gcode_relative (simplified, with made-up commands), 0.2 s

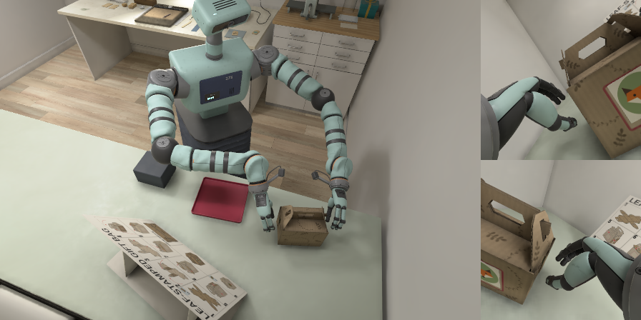R 680 -70 85, 28 27 -92, 82 -56 9, 32, tips 13 17 104, 18 61 105, 4 61 105. L 766 109 80, 43 -49 -76, -74 29 -61, 39, tips 13 -13 105, 18 -65 106, 3 -65 105. Base. Camera 993 -359 872, -58 30 -76, 44 90 2

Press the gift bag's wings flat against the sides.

T1 G91 G1 X-16.9 Y-10.4 Z15.9 A0.0 B0.0 C0.0 S58.3
T1 M100 (thumb) -0.1 -10.7 0.0
T1 M100 (index) 0.0 11.9 0.0
T1 M100 (middle) 0.0 12.0 0.1
T2 G91 G1 X-12.7 Y19.5 Z13.2 A0.0 B0.0 C0.0 S62.6
T2 M100 (thumb) -0.1 10.6 0.0
T2 M100 (index) 0.0 -10.7 0.0
T2 M100 (middle) 0.0 -10.7 0.0
